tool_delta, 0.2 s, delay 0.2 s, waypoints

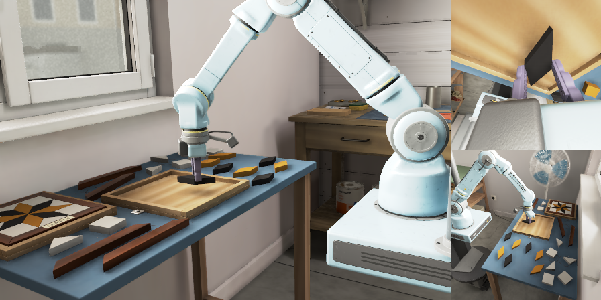R -83 309 1105, -1 100 0, -19 0 98, 38. Camera 1146, -1 22 98, 100 4 0

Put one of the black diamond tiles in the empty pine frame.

R500500500500500500496
